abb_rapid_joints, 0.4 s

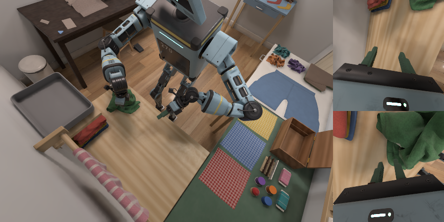R joints 88 13 -73 84 63 -97 119, 512 -31 860, 2 0 -100, -81 -59 -1, 29. L joints 66 70 -61 143 32 -60 -18, 435 213 942, 67 -32 -67, -71 -2 -70, 60. Torso joints 438. Base. Camera 775 399 1709, -44 -21 -87, -64 75 14
T_ROB_R: MoveAbsJ [88.0,13.0,-72.7,84.1,63.5,-97.3,119.3], vmax, fine, tool0;
T_ROB_R: g_MoveTo 28.6;
T_ROB_L: MoveAbsJ [65.5,69.9,-60.7,143.4,31.6,-59.5,-18.1], vmax, fine, tool0;
T_ROB_L: g_MoveTo 60.2;
Set_torso [437.7];
Set_base [0.0,0.0,0.0];

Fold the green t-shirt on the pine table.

T_ROB_R: MoveAbsJ [84.4,12.0,-72.0,81.3,60.3,-95.4,129.1], vmax, fine, tool0;
T_ROB_R: g_MoveTo 23.6;
Set_base [0.1,0.0,0.0];
